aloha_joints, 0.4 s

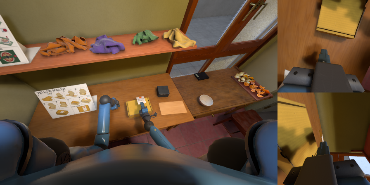R joints -35 -15 94 -81 -22 -5, 492 -30 151, 95 21 -24, 24 6 97, 0. L joints 3 -2 106 12 -90 -77, 478 191 131, 26 -20 -95, -94 -27 -20, 0. Torso joints 819. Base. Head 0 56. Camera 101 0 913, 56 0 -83, 0 -100 0
[0.058, -0.035, 1.856, 0.214, -1.566, -1.345, 0.00, -0.608, -0.268, 1.642, -1.407, -0.383, -0.081, 0.00, 0.819, 0.000, 0.000, 0.000, -0.001, 0.977]

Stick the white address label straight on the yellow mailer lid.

[0.058, -0.035, 1.856, 0.214, -1.566, -1.345, 0.00, -0.738, -0.247, 1.415, -1.872, -0.512, 0.456, 0.00, 0.819, 0.000, 0.000, 0.000, 0.002, 0.977]
